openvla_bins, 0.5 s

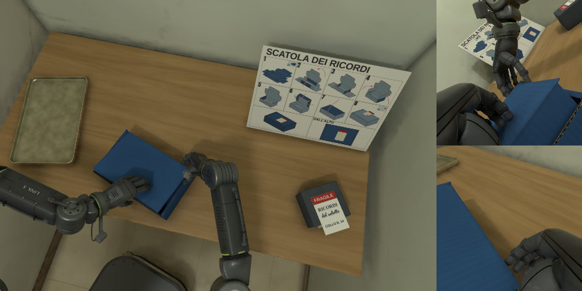R -103 81 939, -54 50 68, -7 -83 56, 55, tips 13 5 104, 17 73 106, 3 73 105, -10 74 102, -23 75 92. L -236 145 887, 24 15 96, -75 65 8, 57, tips 14 -2 104, 17 -72 105, 3 -72 104, -11 -65 102, -23 -66 92. Base. Camera 1769, -1 -33 -94

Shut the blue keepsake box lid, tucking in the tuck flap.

128 128 128 128 128 128 126 128 128 128 128 128 128 128 128 128 128 128 128 128 128 128 125 134 131 124 122 130 196 128 128 128 128 125 128 128 125 128 128 127 128 128 126 128 128 128 128
